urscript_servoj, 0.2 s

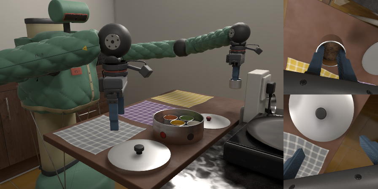R joints 95 63 -81 95 93 -102 3, 789 -471 912, 0 0 -100, 50 -87 0, 110. L joints 95 29 -82 70 90 -101 42, 961 180 917, 0 0 -100, 2 -100 0, 27. Torso joints 443. Base. Camera 1189 -959 1146, -53 81 -26, 84 54 -2
servoj([1.6514, 1.0922, -1.4214, 1.6643, 1.6264, -1.7808, 0.0565]) # right
rq_move(0) # right
servoj([1.6506, 0.5144, -1.4234, 1.2273, 1.5697, -1.7634, 0.7391]) # left
rq_move(193) # left
set_torso([0.443])
set_base([0.000, 0.000, 0.0000])

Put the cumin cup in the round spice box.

servoj([1.6524, 1.0923, -1.4209, 1.6648, 1.6268, -1.7820, 0.0571]) # right
servoj([1.6481, 0.4826, -1.4176, 1.2674, 1.5766, -1.7663, 0.8242]) # left
rq_move(179) # left
set_base([0.000, 0.000, -0.0004])
